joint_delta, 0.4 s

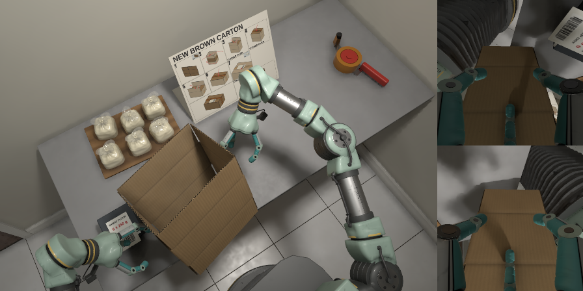R joints 104 31 -91 51 -95 135 12, 554 -183 249, -32 53 -78, -76 35 55, 88, tips 0 -52 147, 45 26 147, -45 26 146. L joints 99 43 -78 72 -96 126 36, 518 211 252, -23 -57 -79, 69 49 -54, 88, tips 0 52 147, 45 -26 146, -45 -26 146. Torso joints 270. Base. Camera 273 124 1252, 31 -26 -92, -65 -76 0

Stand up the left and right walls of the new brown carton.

R502491496494501508496513t500500500i500500500m485510499 L501497495500499505499508t500500500i500500500m490493499 B500500500
